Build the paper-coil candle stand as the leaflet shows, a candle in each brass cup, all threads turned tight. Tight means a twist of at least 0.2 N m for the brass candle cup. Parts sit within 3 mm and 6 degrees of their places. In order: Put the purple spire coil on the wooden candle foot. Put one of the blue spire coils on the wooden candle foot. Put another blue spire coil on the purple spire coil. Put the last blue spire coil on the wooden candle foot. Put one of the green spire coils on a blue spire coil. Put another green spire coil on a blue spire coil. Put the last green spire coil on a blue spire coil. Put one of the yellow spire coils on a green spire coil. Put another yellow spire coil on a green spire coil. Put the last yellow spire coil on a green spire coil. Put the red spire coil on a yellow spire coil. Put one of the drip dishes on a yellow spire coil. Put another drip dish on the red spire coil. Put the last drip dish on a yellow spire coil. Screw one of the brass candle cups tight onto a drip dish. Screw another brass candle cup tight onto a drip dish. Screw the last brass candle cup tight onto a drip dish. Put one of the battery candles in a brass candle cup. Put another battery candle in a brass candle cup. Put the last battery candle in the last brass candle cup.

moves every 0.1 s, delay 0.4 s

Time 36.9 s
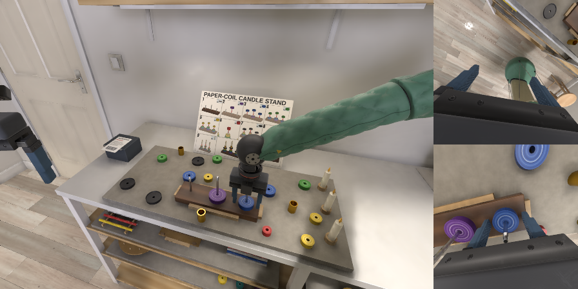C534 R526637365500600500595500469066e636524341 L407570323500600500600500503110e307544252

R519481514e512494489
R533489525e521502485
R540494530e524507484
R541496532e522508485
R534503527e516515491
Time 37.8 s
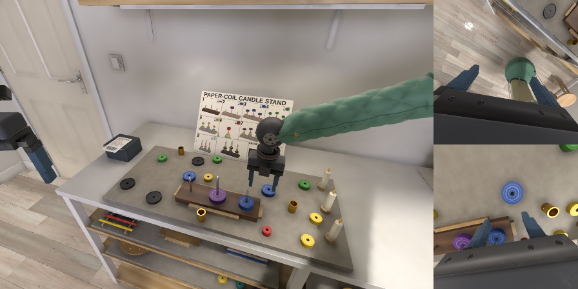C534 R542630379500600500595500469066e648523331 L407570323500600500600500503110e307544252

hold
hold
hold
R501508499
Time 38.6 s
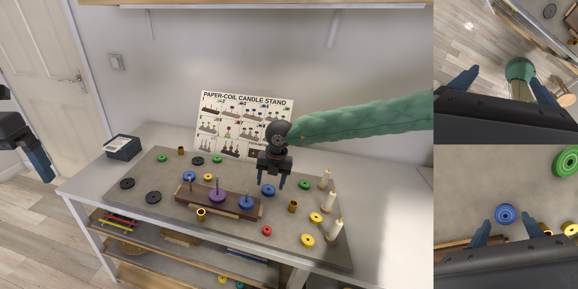C534 R550636385500600500595500469066e653532330 L407570323500600500600500503110e307544252

R501501499
hold
R501498499500500500460
R501499499500500500460
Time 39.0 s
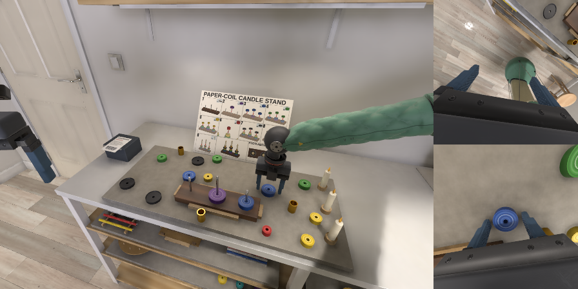C534 R550642385500600500595500469066e652535331 L407570323500600500600500503110e307544251

R501499499500500500460
R501499499500500500460
R501499499501500500490
R501498499501500500490
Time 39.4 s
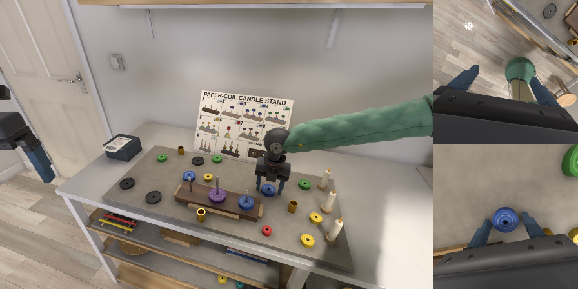C534 R550643385500600500595500469066e652535331 L407570323500600500600500503110e307544251

R501498499500500500490
hold
hold
hold
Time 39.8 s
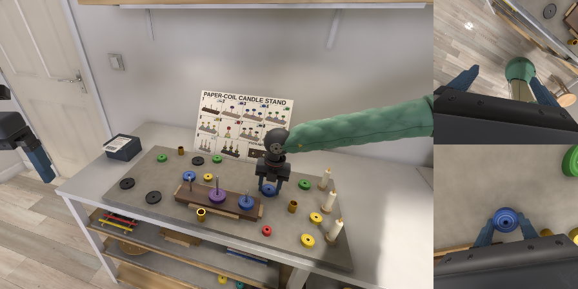C534 R550643385500600500595500469050e652535331 L407570323500600500600500503110e307544251

hold
R497490498
R492480497e495491503
R481473494e487486508
R470471491e479485514
R464470490e476485516
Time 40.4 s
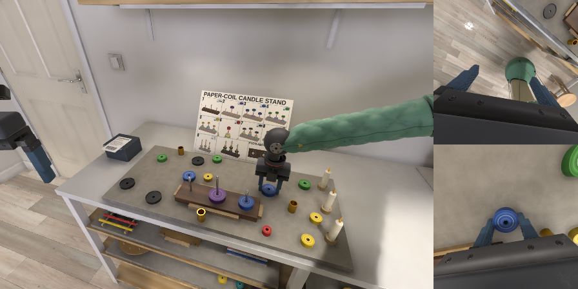C534 R550643385501600500595499469050e652535331 L407570323500600500600500503110e307544251

R463470490e475486516
R465471490e475486515
R464469489e472484515
R464471489500500501500e472485514
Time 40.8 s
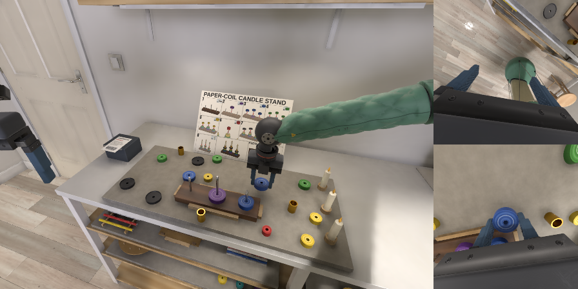C534 R539631382501600500595500469050e647530334 L407570323500600500600500503110e307544251

R464471490e471486514
R463469490e470485513
R465473489e469488513
R470486491e472494513
